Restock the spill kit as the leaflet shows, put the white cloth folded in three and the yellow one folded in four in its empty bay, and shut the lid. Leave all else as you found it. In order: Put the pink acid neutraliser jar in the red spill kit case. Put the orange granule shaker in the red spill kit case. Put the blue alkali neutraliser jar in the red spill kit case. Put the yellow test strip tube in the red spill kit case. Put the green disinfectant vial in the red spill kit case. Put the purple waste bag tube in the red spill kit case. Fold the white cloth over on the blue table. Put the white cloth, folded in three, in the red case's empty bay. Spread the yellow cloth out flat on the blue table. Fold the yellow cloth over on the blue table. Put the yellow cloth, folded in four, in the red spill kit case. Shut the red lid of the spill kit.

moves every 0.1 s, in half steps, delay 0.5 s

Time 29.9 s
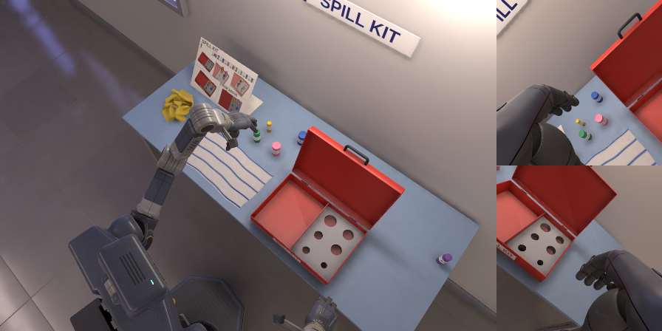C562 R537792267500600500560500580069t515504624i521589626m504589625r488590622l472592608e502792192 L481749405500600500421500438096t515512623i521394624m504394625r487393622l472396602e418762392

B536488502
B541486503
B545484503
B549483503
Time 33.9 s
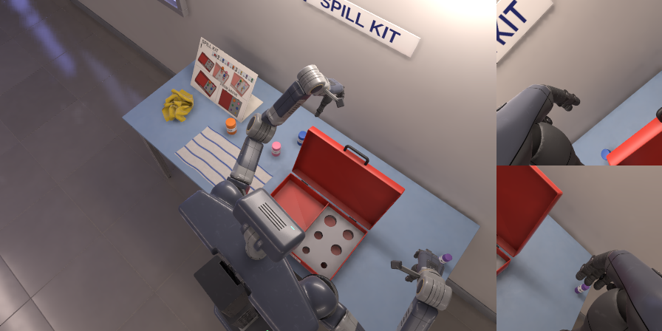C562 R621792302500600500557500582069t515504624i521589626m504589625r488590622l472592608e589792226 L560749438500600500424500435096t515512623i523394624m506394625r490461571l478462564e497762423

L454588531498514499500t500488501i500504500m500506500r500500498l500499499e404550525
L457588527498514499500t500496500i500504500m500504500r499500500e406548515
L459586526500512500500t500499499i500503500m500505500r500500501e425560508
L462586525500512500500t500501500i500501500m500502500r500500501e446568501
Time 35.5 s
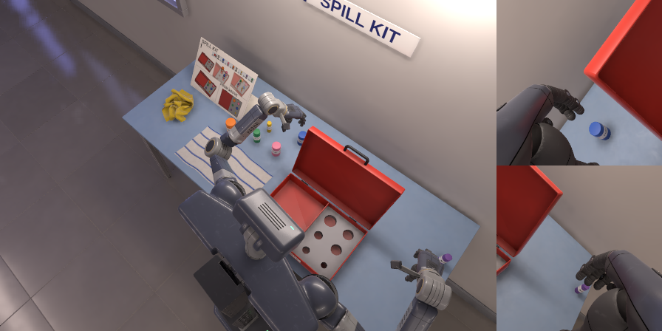C562 R621792303500600500557500582069t515504624i521589626m504589625r488590622l472592608e590792226 L532815459500600500408500460068t515494625i523412626m506412626r490460566l479461560e451810426

L466590526501508498500
L466590526502508499500
L474564518502504501500
L488526507
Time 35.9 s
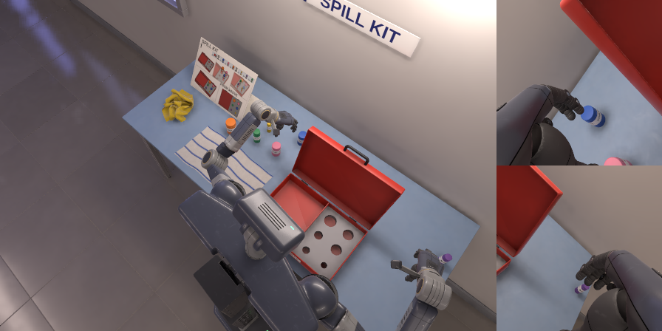C562 R621792303500600500557500582069t515504624i521589626m504589625r488590622l472592608e590792226 L525836465500600500407500464068t515495625i523412626m506412626r490460566l479461560e446823419

hold
hold
hold
hold
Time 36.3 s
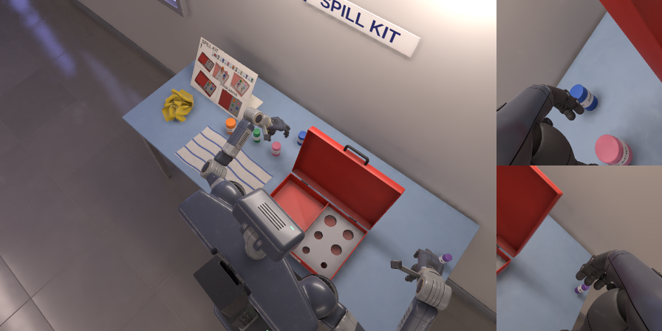C562 R621792303500600500557500582069t515504624i521589626m504589625r488590622l472592608e590792226 L518856471501600500405501470068t515495625i523412626m506412626r490460566l479461560e445832412

hold
L499496498
hold
hold
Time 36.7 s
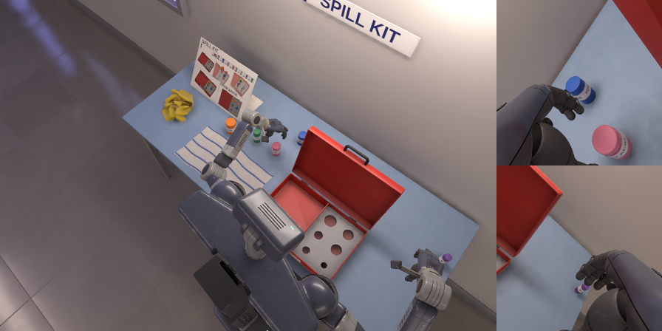C562 R621792303500600500557500582069t515504624i521589626m504589625r488590622l472592608e590792226 L516860473500600500405500470068t515495625i523412626m506412626r490460566l479461560e445833411

L499502498
L501522496
L506544493e503512488
L506550493
L501546496
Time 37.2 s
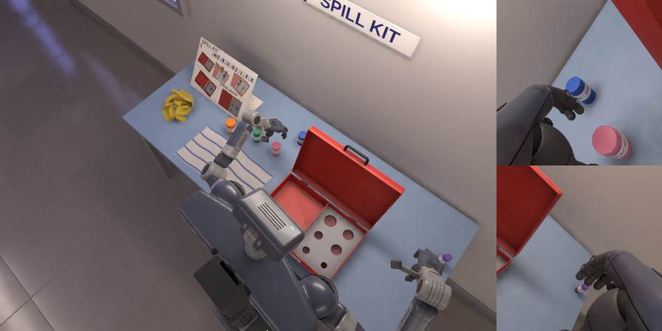C562 R621792303500600500557500582069t515504624i521589626m504589625r488590622l472592608e590792226 L516859472500600500405500470068t515495625i523412626m506412626r490460566l479461560e444833411

L501544498
L501542498
L498542499
L498540499
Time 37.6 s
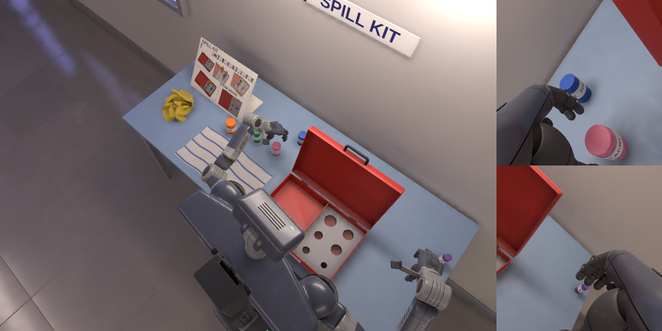C562 R621792303500600500557500582069t515504624i521589626m504589625r488590622l472592608e590792226 L517866472500600500405500470068t515495625i523412626m506412626r490460566l479461560e445834409

L499524498
hold
hold
Lt500497500i500502500m500504500
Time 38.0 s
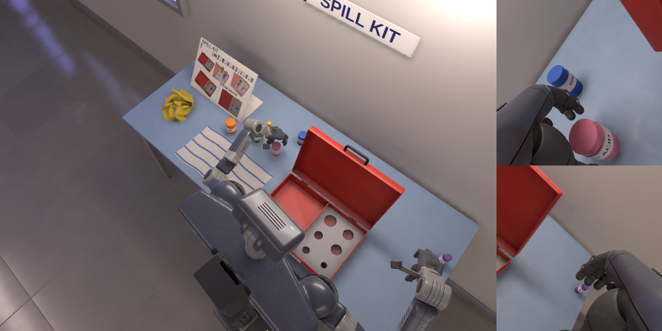C562 R621792303500600500557500582069t515504624i521589626m504589625r488590622l472592608e589792226 L518876471500600500405500470068t515495625i523412626m506412626r490460566l479461560e446838406

Li500503500m500505500
Lt500497500m500505500
Lt500497500i500503500m500505500
Lt500497500i500503500m501506500
Lt500497500i500503500m501506500
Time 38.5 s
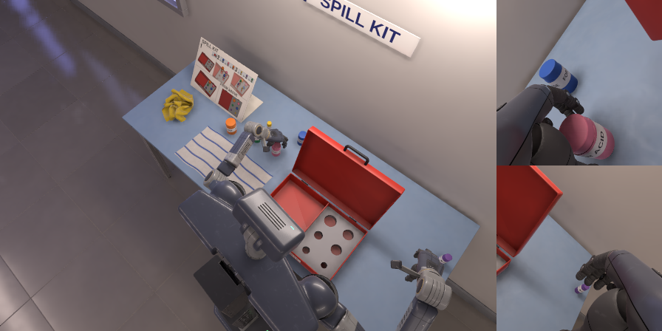C562 R621792303500600500557500582069t515504624i521589626m504589625r488590622l472592608e590792226 L518880471500600500405500470068t515495625i523412626m506412626r490460566l479461560e447840405

Lt500497500i500504500m500506500
Lt500497500i500504500m500506500
Lt500496500i500504500m500506500
Lt500496499i500505499m500507499
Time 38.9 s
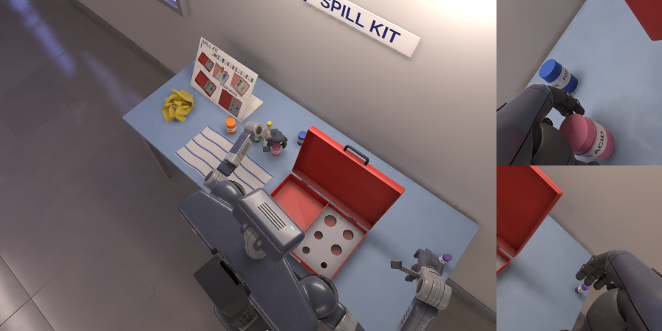C562 R621792303500600500557500582069t515504624i521589626m504589625r488590622l472592608e590792226 L518880471500600500405500470059t515491625i523415626m506419626r490460566l479461560e447840405

Lt500496499i500505499m500507499
Lt500501500i500505500m500501499
Li500504500
Li500504500
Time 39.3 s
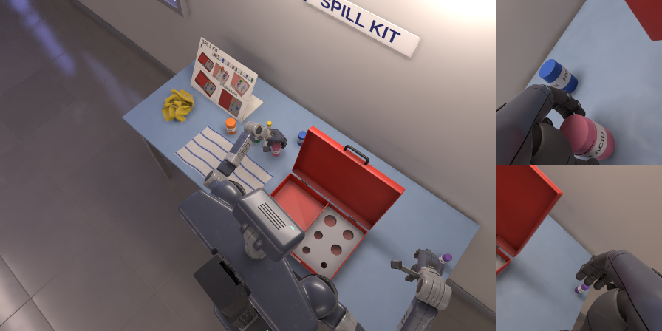C562 R621792303500600500557500582069t515504624i521589626m504589625r488590622l472592608e590792226 L518880471500600500405500470051t515488625i523420626m506425626r490460566l479461560e447840405

Li500505500
Li500501500
Lt501487499i500503500m500505499r500500499l500500499
Lt502476496i499508498m499510497r500500497l500500497
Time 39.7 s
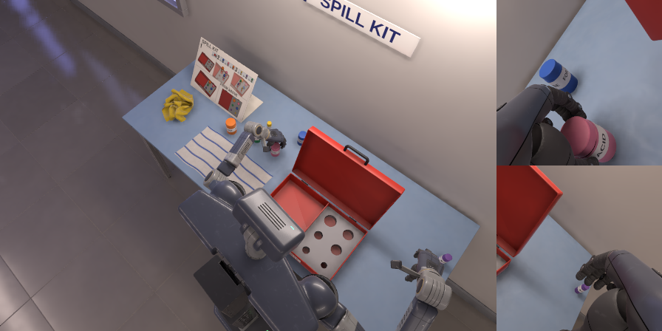C562 R621792303500600500557500582069t515504624i521589626m504589625r488590622l472592608e590792226 L518880471500600500405500470045t515487624i523425625m507429626r490460566l479461560e447840405

Lt502468493i499513496m499513495l501500497
Lt502474495i499512497m499512496r500500497
Lt501481497i499510498m500510497r500500497l501499498
Ll501500498
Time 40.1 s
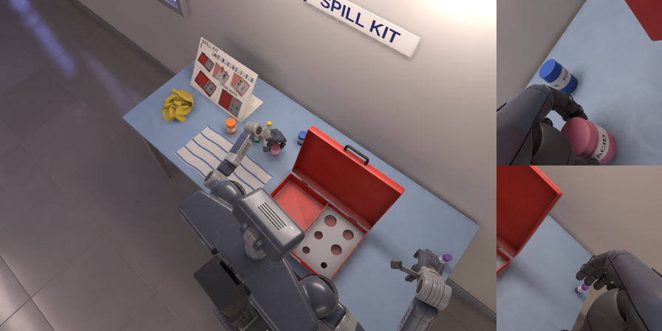C562 R621792303500600500557500582069t515504624i521589626m504589625r488590622l472592608e590792226 L518880471500600500405500470044t515487625i524428625m507429625r490460566l479461559e447840405

Lm500509497r500500497l500500498
L498494499l500500498
L499464498r500499497l500500498
L498434491e487482517
L501422469500504500500r500499498l500499498
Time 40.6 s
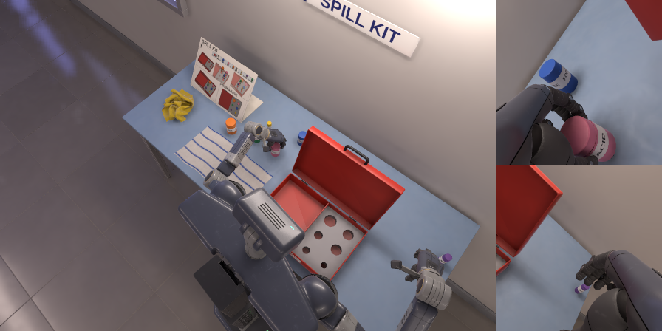C562 R621792303500600500557500582069t515504624i521589626m504589625r488590622l472592608e590792226 L518880471500600500405500470041t515485624i524429625m506430625r490460562l479460556e447840405

L504428443500506500500t501477495i498511497m500511496
L507438425500506500500t501474494i498512497m500512496r499499499
L509448411498508499500t502472493i498514496m500513495r499499499l500499499
L512454406498510499500
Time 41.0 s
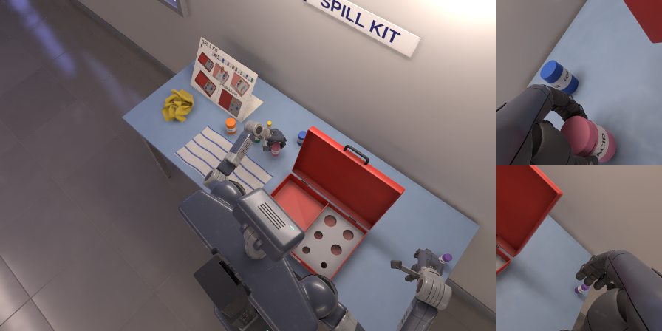C562 R621792303500600500557500582069t515504624i521589626m504589625r488590622l472592608e589792226 L518877471500600500405500470041t515485624i524429625m506429625r490460559l479460553e447839405

L516458407500510500500r500499499e494508486
L524464407500508500500e500506492
L531470407498508501500e509506496
L543478408498508501500e520506502
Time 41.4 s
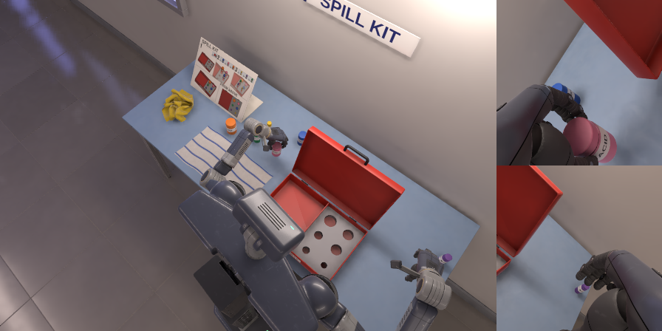C562 R621792303500600500557500582069t515504624i521589626m504589625r488590622l472592608e590792226 L519862460500600501404500473041t515485624i524429625m506430625r490459557l478459552e443838404

L552486413498506499500e527506506
L559494417498506499500e533508509
L564500421e540506513
L567506424500504500500e546504515
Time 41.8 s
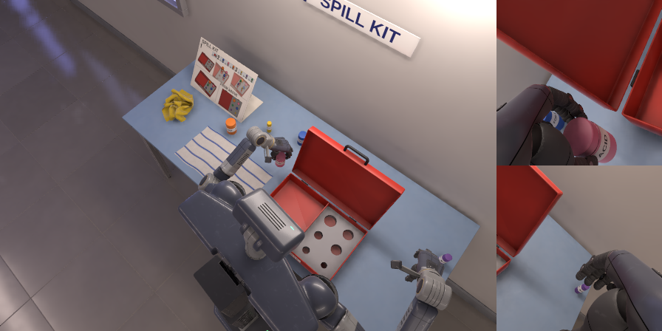C562 R621792303500600500557500582069t515504624i521589626m504589625r488590622l472592608e590792226 L523853440500600501402501480040t515484624i524429625m506430625r490458556l478458551e442841400

L569508426501504498500e551502517
L569508426501504498500e558498516
L569506426500504500500e564494516
L569508426500504500500e569492513
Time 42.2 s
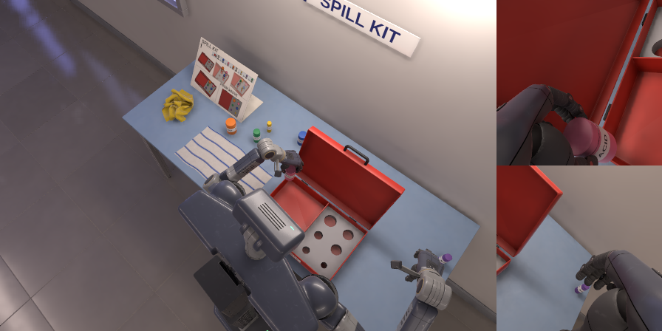C562 R621792302500600500557500582069t515504624i521589626m504589625r488590622l472592608e590792226 L534850420500600500401500485040t515484624i524429625m506430625r490458556l478458551e447843401

L568508428e571492512
L568508428499504498500e574490509
L569508426e576486503
L569506426501504498500
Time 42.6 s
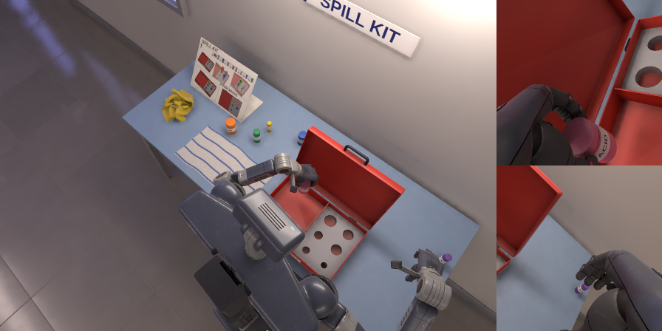C562 R621792302500600500557500582069t515504624i521589626m504589625r488590622l472592608e590792226 L550852403500600500401500488040t515484624i524429625m506430625r490458556l478458551e459843405

L569506426501504498500
L568508428501504498500
L568508428501504498500
L569506426e579474477
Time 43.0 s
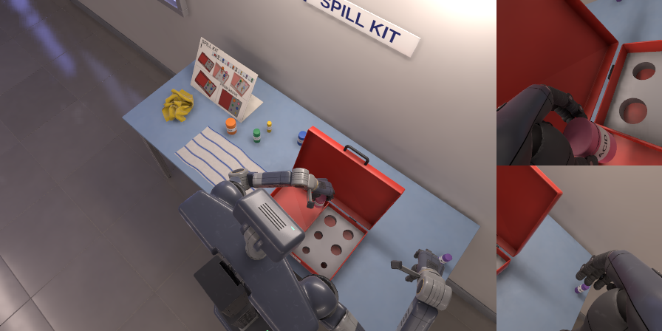C562 R621792302500600500557500582069t515504624i521589626m504589625r488590622l472592608e590792226 L566854387500600500400500491040t515484624i524429625m506430625r490458556l478458551e475841407

L563506433498504499500
L537502458
hold
L495498503501500498500
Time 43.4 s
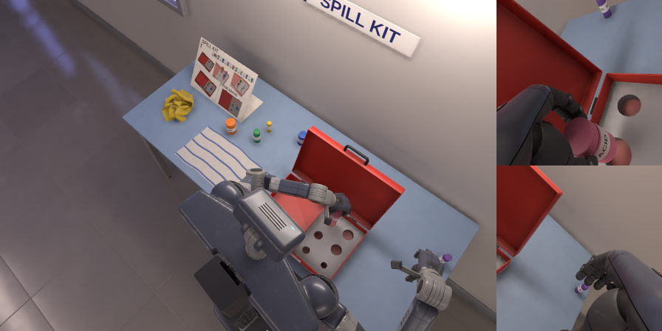C562 R621792302500600500557500582069t515504624i521589626m504589625r488590622l472592608e589792226 L582856370500600500400500494040t515484624i524429625m506430625r490458556l478458551e493837405

hold
L498502501
L506522500
L511542499
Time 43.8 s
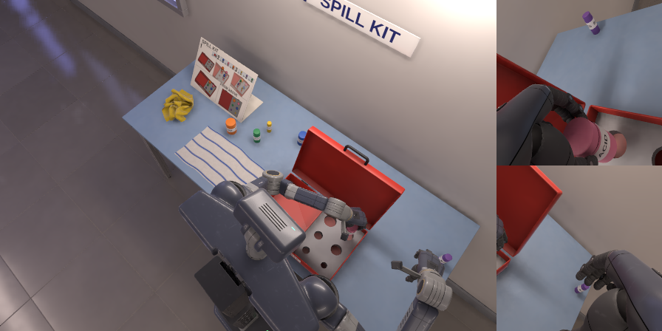C562 R622792302500600500557500582069t515504624i521589626m504589625r488590622l472592608e590792226 L595858356499600500400499496040t515484624i524429625m506430625r490458556l478458551e508832400

L508548500
L502546501
L498538499
L496530501
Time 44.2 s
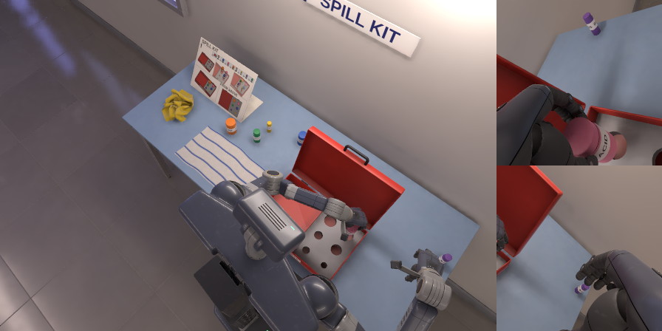C562 R621792303500600500557500582069t515504624i521589626m504589625r488590622l472592608e590792226 L595858357500600500400500496040t515484624i524429625m506430625r490458556l478458551e508832400

L496528501e494506498
L498530501e494504498
L498532501e493508496
L498528501
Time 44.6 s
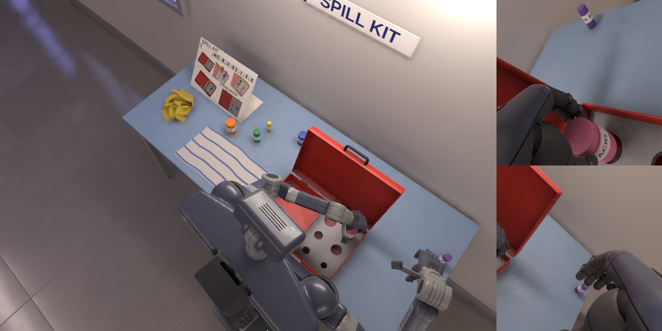C562 R621792302500600500557500582069t515504624i521589626m504589625r488590622l472592608e590792226 L597868357500600500400500496040t515484624i524429625m506430625r490458556l478458551e506836397

L498516501
Lt503471494m500511497r500499500
hold
hold
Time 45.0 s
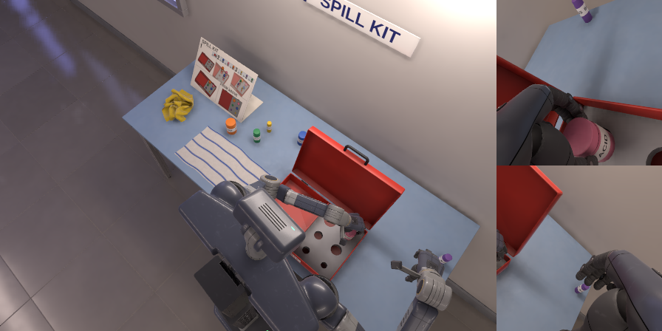C562 R621792302500600500557500582069t515504624i521589626m504589625r488590622l472592608e590792226 L597875357500600500400500496040t515484624i524429625m506430625r490458556l478458551e504838396

L496512499t502478496i498510498m500509498
Lt501492499i499503499m500503499
Lt500501500i500499500m500499500
Lt500502500i500498500m500498500
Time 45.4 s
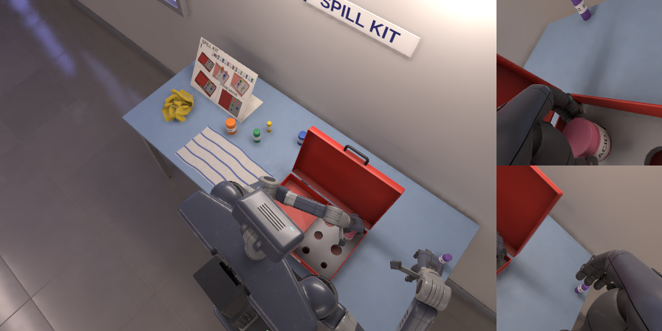C562 R621792302500600500557500582069t515504624i521589626m504589625r488590622l472592608e590792226 L597878357501600500400501496040t515485624i524430625m506430624r490457556l478458551e503839396

Lt500503500i500497500m500497500
Lt500503500i500496500m500496500
L496498501t500506500i500490500m500488500r500502503l500501504
Lt500503501i500490501m500489501r500501503l500501503
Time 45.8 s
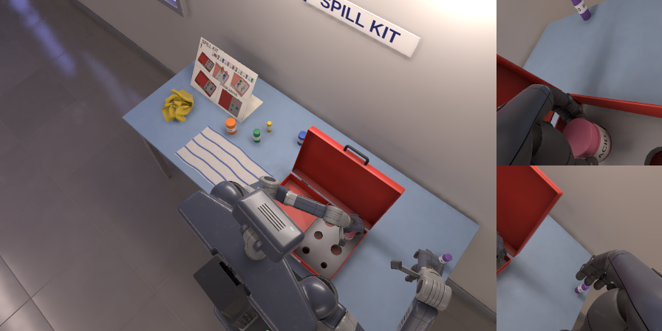C562 R621792302500600500557500582069t515504624i521589626m504589625r488590622l472592608e590792226 L597878357501600500400501496042t514486624i523429624m506430624r490457556l478458551e503839396

Lt501500500r500502506l501502506
Lr500501503l500501503
Ll500500503
Lr500500502l500500502
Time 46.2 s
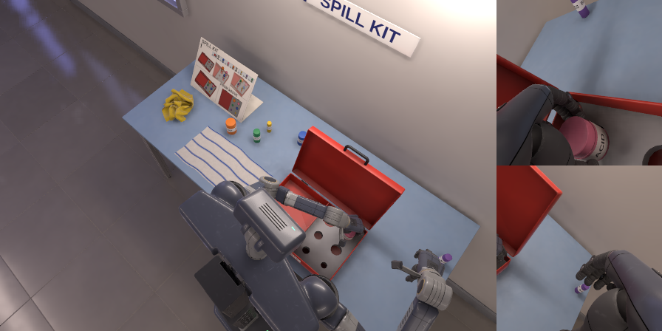C562 R621792302500600500557500582069t515504624i521589626m504589625r488590622l472592608e590792226 L597880357500600500400500496050t514490624i524425625m506426625r490457556l478458551e503839396

Lm500499500
Lr500500502
Lr500500502l501500501
Lm500499500r500500502
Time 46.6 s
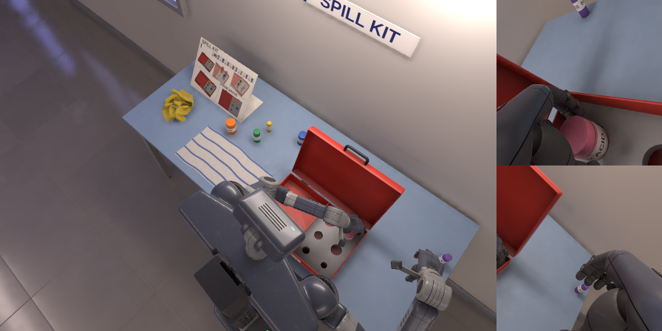C562 R621792302500600500557500582069t515504624i521589626m504589625r488590622l472592608e590792226 L597880357500600500400500496060t515491624i524416626m506416625r490459562l478460557e503839396

hold
Lm500498500r500501501
L498500501
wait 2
L498462501
L498424501
L493412502m500501500
L488418507500498500500t500504500i500496500m500497500e517470519
L465436528500494500500t500508500i500492500m500493500e490484526
L440460550500492500500e459506528
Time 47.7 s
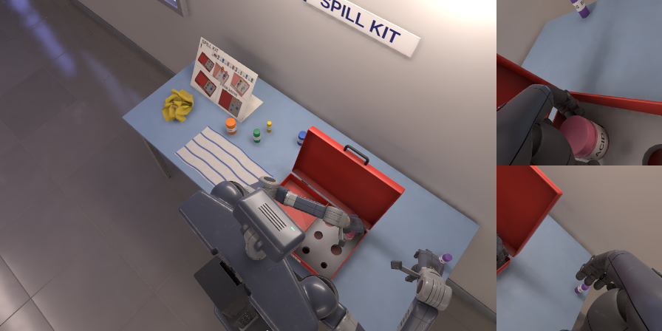C562 R621792302500600500557500582069t515504624i521589626m504589625r488590622l472592608e590792226 L597879357500600500400500496060t515491624i524416626m506415625r490460566l479461559e503838396

L426482562500490500500e435522525
L423496567500490500500e424526518
L420500569499490502500e418528512
L421502567499488502500e418526504
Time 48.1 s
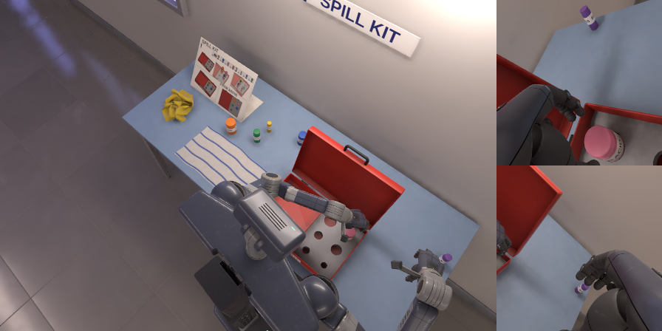C562 R621792302500600500557500582069t515504624i521589626m504589625r488590622l472592608e590792226 L596863358500600500400500496062t515492624i524415626m506414625r490460566l479461559e506834399

L421502567499488502500e416526497
L420500569501488502500e415524491
L422500569502490501500e418520483
L421500567500490500500e419518477
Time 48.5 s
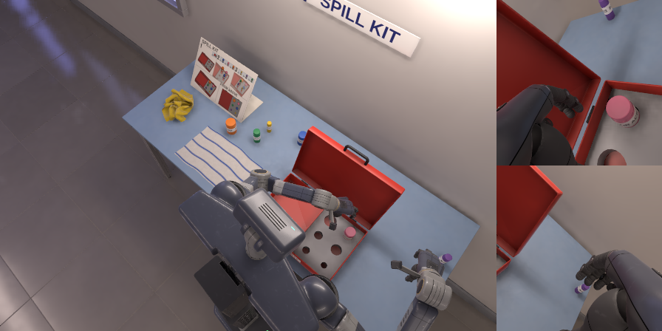C562 R621792302500600500557500582069t515504624i521589626m504589625r488590622l472592608e590792226 L582857371501600500401501488076t515498624i524408626m506408625r490460566l479461559e493838404

L421500567499488502500
L422500569499488502500
L422500569500490500500
L422500569502488501500e441506467
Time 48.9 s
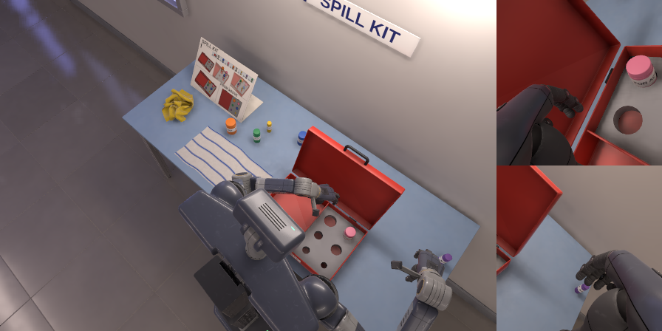C562 R621792302500600500557500582069t515504624i521589626m504589625r488590622l472592608e589792226 L564857386501600500402500479076t515499624i524408626m506408625r490460566l479461559e474844404

L422500569501488502500e447500473
L424500570499488502500e455498475
L425500572500488500500e460496478
L427500575500490500500
